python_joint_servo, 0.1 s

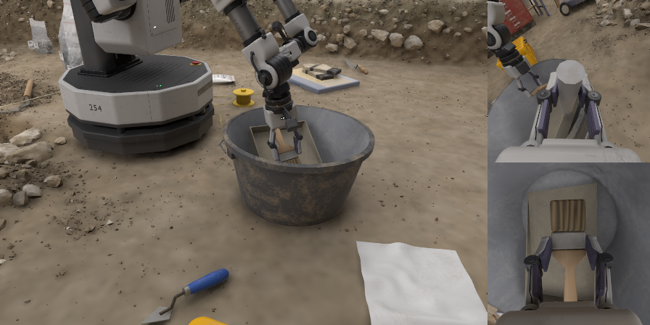R joints 113 17 77 5 -26 39, 657 -363 184, 18 10 -98, -84 -51 -21, 49. L joints 111 -19 74 83 -87 7, 537 -111 332, -37 -90 -23, -78 44 -44, 26. Torso joints 15. Camera 803 -1205 623, -26 83 -49, 95 30 0
right.servo_j([1.972, 0.292, 1.348, 0.081, -0.462, 0.677])
right.gripper.move(0.049)
left.servo_j([1.929, -0.338, 1.295, 1.441, -1.516, 0.125])
left.gripper.move(0.026)
torso.move(0.015)

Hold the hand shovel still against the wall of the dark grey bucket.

right.servo_j([1.816, 0.229, 1.068, -0.019, -0.703, 0.756])
right.gripper.move(0.040)
left.servo_j([1.926, -0.337, 1.290, 1.436, -1.519, 0.132])
left.gripper.move(0.000)
